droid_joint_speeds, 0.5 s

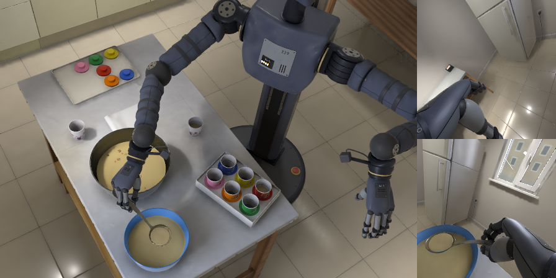R joints 62 24 -52 64 36 -46 47, 787 -159 171, 31 30 -90, 95 -14 27, 5, tips 15 42 124, 24 65 125, 7 58 125, -10 41 61, -21 41 55. L joints 108 75 -89 100 -113 86 -127, 540 472 337, 0 0 -100, -85 -52 0, 96, tips 15 12 123, 21 -106 124, 4 -106 125, -13 -107 122, -28 -104 102. Torso joints 655. Base. Camera 1346 322 1522, -54 -24 -80, -49 87 8

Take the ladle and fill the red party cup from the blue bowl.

[-0.03, 0.03, 0.04, 0.02, 0.05, 0.06, 0.01, 1.00, 0.000, 0.000, 0.000, 0.000, 0.000, 0.000, 0.000, 0.000, 0.000, 0.000, 0.000, 0.000, 0.000, 0.000, 0.000, 0.00, 0.00, 0.00, 0.00, 0.00, 0.00, 0.00, 0.00, 0.000, 0.000, 0.000, 0.000, 0.000, 0.000, 0.000, 0.000, 0.000, 0.000, 0.000, 0.000, 0.000, 0.000, 0.000, 0.000, 0.000, 0.000, 0.000]
